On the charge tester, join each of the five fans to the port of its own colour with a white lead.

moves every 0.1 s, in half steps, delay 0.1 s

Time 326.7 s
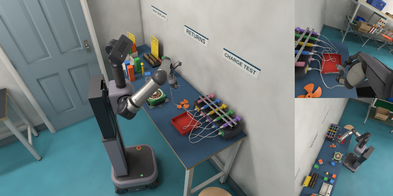C543 R533745533538592510493514401003t515527590i516548592m506537553r491536547e501685484

R528432488493448500500
R526454478492450498500
R525486464490452499500
R523530449489458497500
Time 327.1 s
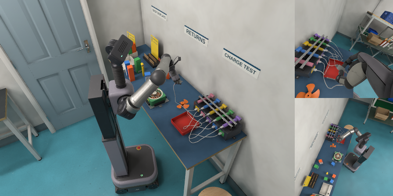C543 R537736531535592516521509403003t515527590i516548592m506537553r491536547e498680478

R520572435487466498500
R522604434487472498500
R526624441488480500500
R534632459490486503500
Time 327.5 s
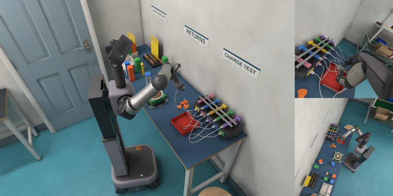C543 R541746521533593517539503408003t515527590i516548592m506537553r491536547e501680468

R544636484491492505500
R551632505492496507500i501494497r500501499
R559628521493500509500t501507498i501493497
R565616532t501508497i501492496
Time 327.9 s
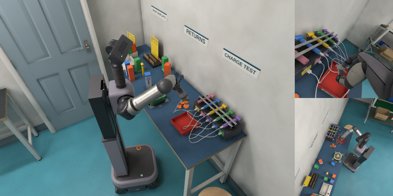C543 R548768518529595514544500410003t515527590i516548592m506537553r491536547e507689469

R571604537496502505500t501509496i502491495
R571586537498500501500t501510495i502490494
R565566536t501511495i502489494
R558548531t501512495i501489493e511572535
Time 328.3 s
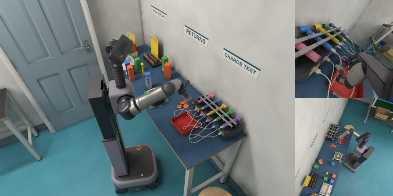C543 R559784523526596511543499410003t515527590i517547592m506537553r491537547e512703479

R550534526
R537522520
hold
Rt502510495i502490494
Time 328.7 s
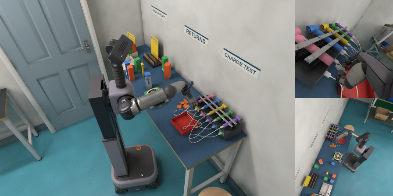C543 R567790527526596512543499410003t515527591i516547592m506537553r491537547e514714485

Rt501506497i501493496m500501499
Rt501505498i501494497
hold
hold
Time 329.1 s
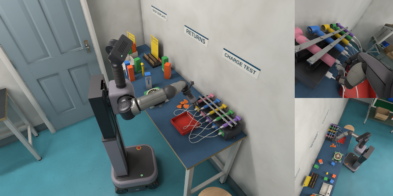C543 R568790528527596512543499410004t515526591i516547592m506538552r491537547e514715485

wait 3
R498498501
hold
hold
R500496504500500493500
R503494505502498487500
R501494506502498487500
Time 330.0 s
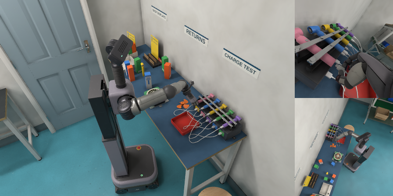C543 R568790528527596512543499410004t515526591i516547592m506538552r491537547e514715485

hold
hold
hold
hold
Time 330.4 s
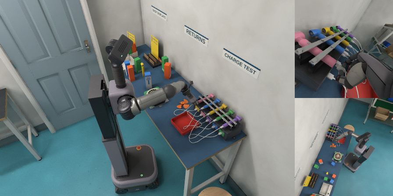C543 R568790529532594513544497410004t515526591i516547592m506538552r491537547e513714486

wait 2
R502500499
R503500498499500498500
R504500500
R505500501
R505498504
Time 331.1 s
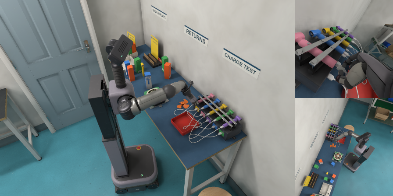C543 R569790529533594513544497410004t515526591i516547592m506538552r491537547e513714486

R505498504
hold
Rt501506498i501494496
Rt501507497i501493495
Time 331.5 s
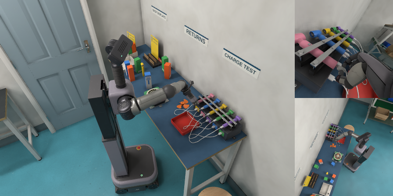C543 R570790529533594513544497410004t515526590i516547592m506538552r491537547e513715486

Rt501508497i501492495
Rt502510496i502491494
Ri502490494
Rt502512495i502489493
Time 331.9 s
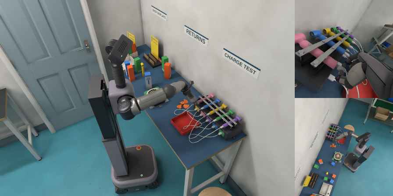C543 R570790529533594512544497410003t515527590i518547592m506538552r491537547e513715487

Ri499488492
hold
Ri502488493
hold
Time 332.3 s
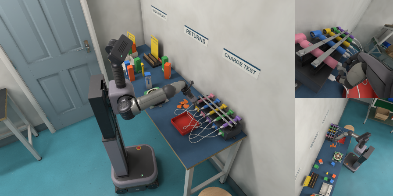C543 R570790529533594513544497410004t515527591i515547592m506538552r491537547e513715487

hold
R497500499500504496500
R495500499501508490500
R492502498504512486500
